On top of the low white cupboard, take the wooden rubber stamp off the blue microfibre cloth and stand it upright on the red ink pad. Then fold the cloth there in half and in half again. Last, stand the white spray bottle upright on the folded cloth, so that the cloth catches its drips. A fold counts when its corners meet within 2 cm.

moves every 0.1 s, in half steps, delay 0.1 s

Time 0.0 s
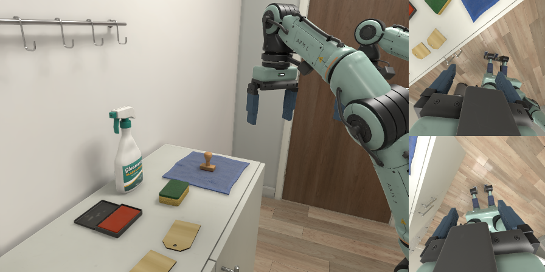C521 R608559450500600500592500538094e661533408 L542554421500600500592500538094e575533366

hold
R500496500 L500496500
R500484500e506484508 L500484500e500484500
R498466501e510466513 L500466500e500466500
R500448503e510450517 L500448503e501450502
R498436504e505448516 L498436504e499446508
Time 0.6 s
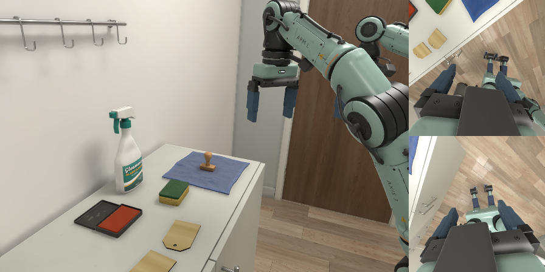C521 R608556450500600500593500538094e662531410 L542551421500600500592500538094e574531366

R500436503500500500500e505444514 L500436503e499444506
R498440501e508440511 L498440501e500442500
R500446500e514436509 L498446501e501438494
R500446503e517434513 L498446501501500502500e501436492
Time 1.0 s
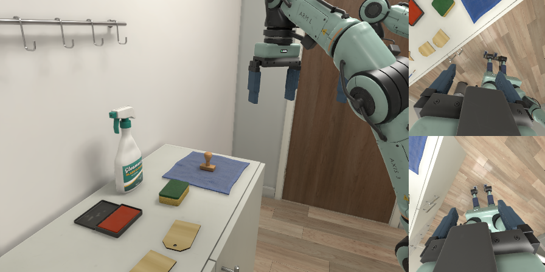C521 R608545450500600500592500538094e663521412 L542540422500600500592500538094e574521367

R500448503e520432513 L498448501e502434489
R500452500e522430516 L500452500e502432486
R500462497e529428516 L502462499e503432483
R500480497e529442516 L503478498499500498500e504446482
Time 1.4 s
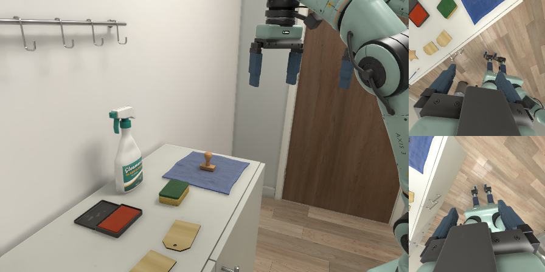C521 R608535451500600500592500538094e665508415 L541530422499600501592500538094e574509366

Re520468510 L502494499
hold
L501502494
R502496493
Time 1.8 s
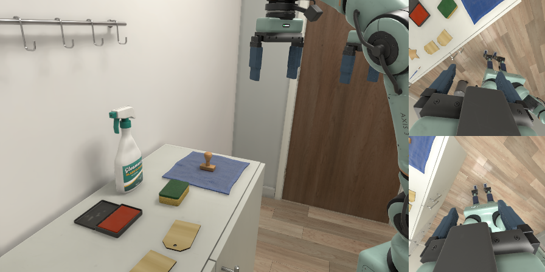C521 R608533451500600500592500538094e670501417 L541528422500600500592500538094e575501363

hold
hold
L491516519503502500500
L481534531506506501494
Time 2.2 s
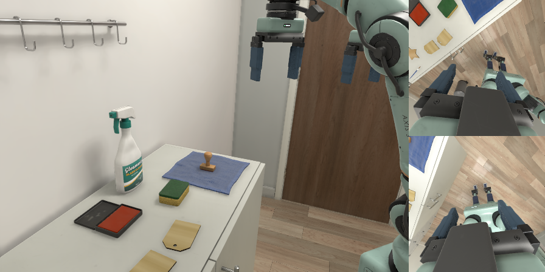C521 R608533450500600500592500538094e670501417 L542528421500600500592500538094e575502363

L468558554508508501500
L458574571510512503495
L452584583512512503500
L452586583512514503496
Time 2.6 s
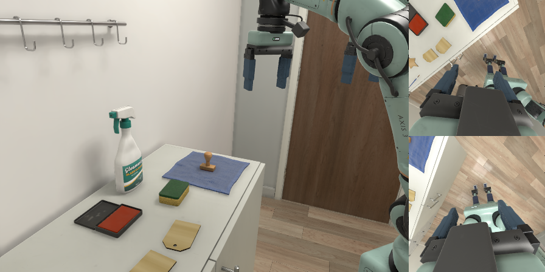C521 R608533450500600500592500538094e670501417 L537536430499600504594499534083e573503367

L452584580514512502500
L453584582512512503496
L452584583514512502500
L452586583514512505496
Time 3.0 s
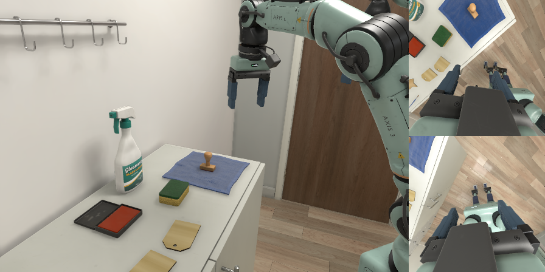C521 R608533450500600500592500538094e670501417 L528552444499599512596498526075e568507375

L452584583515512504500
L453584582514514505496
L452584583512514503500
L452584583512514503496
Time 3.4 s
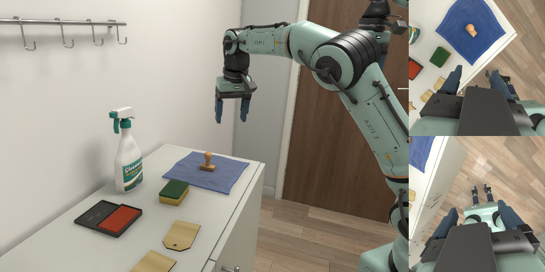C521 R608533450500600500592500538094e670501417 L520567459498598520598498518067e562513385

L452584583514512502500
L453584582515512504497
L457578577512512503500
L463570567512510503500
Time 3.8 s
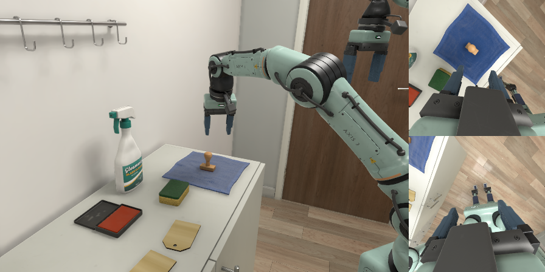C521 R608533450500600500592500538094e670501417 L511583474499596528599499510060e556525397

L470552554510508503500
L479538538
L488520521504504502500
L496508508503502500497
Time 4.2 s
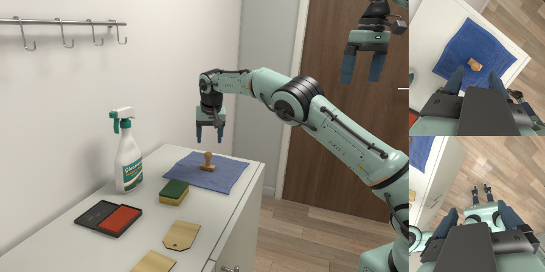C521 R608533450500600500592500538094e670501417 L505594484499594533600500505060e551537406

hold
hold
hold
hold
